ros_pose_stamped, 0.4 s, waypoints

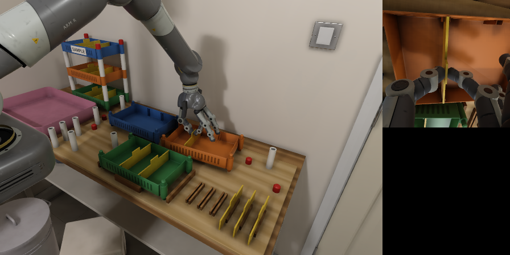R 698 -124 904, 2 -11 -99, 12 -99 11, 0, tips 0 -13 176, 30 95 176, 0 10 178, -30 95 176. Camera -60 -571 1422, 74 45 -50, 53 -85 3
pose: {position: {x: 0.6978, y: -0.1237, z: 0.9040}, orientation: {x: 0.997, y: 0.060, z: 0.006, w: 0.056}}
gripper: {position: 0.0000}
thumb: {thumb_x: 0.0000, thumb_y: -0.0130, thumb_z: 0.1755}
index: {index_x: 0.0303, index_y: 0.0948, index_z: 0.1762}
middle: {middle_x: 0.0000, middle_y: 0.0098, middle_z: 0.1777}
ring: {ring_x: -0.0303, ring_y: 0.0950, ring_z: 0.1762}

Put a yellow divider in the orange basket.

pose: {position: {x: 0.6979, y: -0.1237, z: 0.8972}, orientation: {x: 0.997, y: 0.059, z: 0.006, w: 0.056}}
gripper: {position: 0.0003}
thumb: {thumb_x: 0.0000, thumb_y: -0.0076, thumb_z: 0.1736}
index: {index_x: 0.0303, index_y: 0.0944, index_z: 0.1764}
middle: {middle_x: 0.0000, middle_y: 0.0015, middle_z: 0.1739}
ring: {ring_x: -0.0303, ring_y: 0.0951, ring_z: 0.1755}
